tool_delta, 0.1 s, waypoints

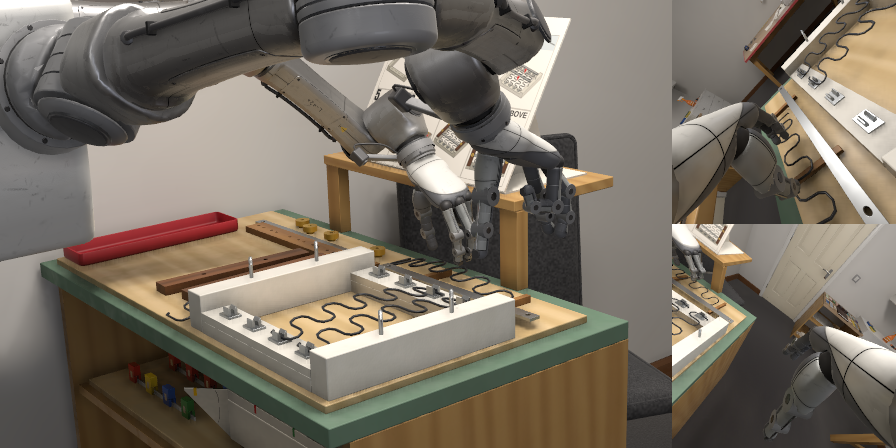R 186 357 1217, 0 100 0, 82 0 57, 104, tips 9 -10 133, 26 112 135, 7 113 135, -11 43 72. L 151 524 1729, 12 99 8, -56 0 83, 65, tips 12 -10 134, 26 -91 136, 7 -91 136, -11 -44 71. Base. Camera 592, -1 26 96, 100 5 0

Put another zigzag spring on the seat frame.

R500500500500500499500t500500500i499500500r500500501 L502500520500500499501t500500500i500500500m500500500r500500500 B499500500
